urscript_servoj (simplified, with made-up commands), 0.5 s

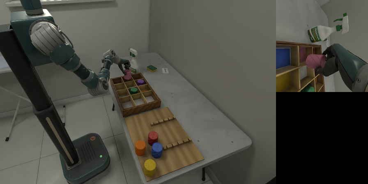R joints 26 3 -54 89 -13 -73 13, 540 83 159, 27 -38 -89, 82 57 1, 28, tips 15 17 125, 15 75 125, 6 43 73, -10 40 65, -21 39 58. Torso joints 833. Base. Camera 47 -879 815, 41 66 -63, 85 -53 0
servoj([0.4488, 0.0567, -0.9346, 1.5535, -0.2294, -1.2747, 0.2234])
rq_move(182)
set_thumb([0.015, 0.017, 0.125])
set_index([0.015, 0.075, 0.125])
set_middle([0.006, 0.043, 0.073])
set_ring([-0.010, 0.040, 0.065])
set_little([-0.021, 0.039, 0.058])
set_torso([0.833])
set_base([0.000, 0.000, 0.0000])

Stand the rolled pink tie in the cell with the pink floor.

servoj([0.4705, 0.0016, -0.9501, 1.4307, -0.2430, -1.1902, 0.2374])
rq_move(189)
set_thumb([0.015, 0.018, 0.124])
set_index([0.015, 0.073, 0.125])
set_middle([0.006, 0.043, 0.072])
set_ring([-0.010, 0.040, 0.064])
set_little([-0.022, 0.039, 0.058])
